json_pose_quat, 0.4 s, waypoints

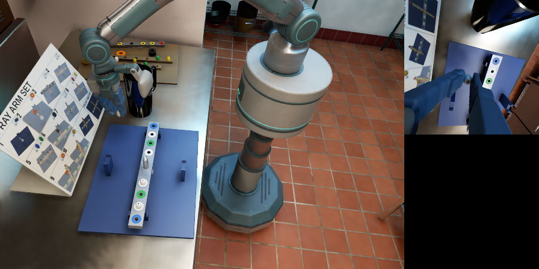R 564 362 1048, -18 -2 -98, -98 -6 18, 16. Base. Camera 266 1017 1777, 2 -65 -76, -98 -15 10
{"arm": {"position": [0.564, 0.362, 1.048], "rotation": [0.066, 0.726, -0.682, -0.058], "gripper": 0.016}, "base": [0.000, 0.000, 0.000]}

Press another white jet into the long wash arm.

{"arm": {"position": [0.480, 0.413, 1.034], "rotation": [0.065, 0.712, -0.696, -0.063], "gripper": 0.010}}
